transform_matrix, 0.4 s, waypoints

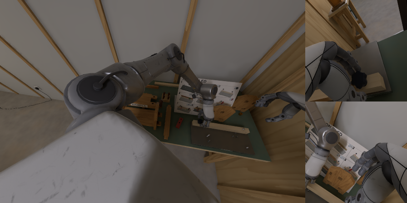R 613 -83 1200, -3 11 -99, 71 70 6, 55, tips 13 15 134, 25 87 135, 6 87 136, -12 87 131. L 574 79 907, 0 1 -100, 55 84 1, 44, tips 14 -21 134, 26 -81 136, 7 -81 135, -11 -43 71. Base. Head 50 54. Camera 105 56 1580, 38 45 -81, 76 -65 0
right matrix: -0.700 0.713 -0.028 0.613 0.707 0.699 0.108 -0.083 0.097 0.056 -0.994 1.200; gripper: 0.055; thumb: 0.013 0.015 0.134; index: 0.025 0.087 0.135; middle: 0.006 0.087 0.136; ring: -0.012 0.087 0.131
left matrix: -0.836 0.548 -0.003 0.574 0.548 0.836 0.015 0.079 0.011 0.010 -1.000 0.907; gripper: 0.044; thumb: 0.014 -0.021 0.134; index: 0.026 -0.081 0.136; middle: 0.007 -0.081 0.135; ring: -0.011 -0.043 0.071
base: 0.000 0.000 0.000
head: 0.867 0.936

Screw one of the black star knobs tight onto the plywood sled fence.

right matrix: -0.700 0.713 -0.028 0.613 0.707 0.699 0.108 -0.083 0.096 0.056 -0.994 1.200; gripper: 0.056; thumb: 0.012 0.015 0.134
left matrix: -0.955 -0.296 0.005 0.573 -0.296 0.955 0.002 0.082 -0.005 0.000 -1.000 0.909; thumb: 0.013 -0.020 0.134; ring: -0.011 -0.044 0.071
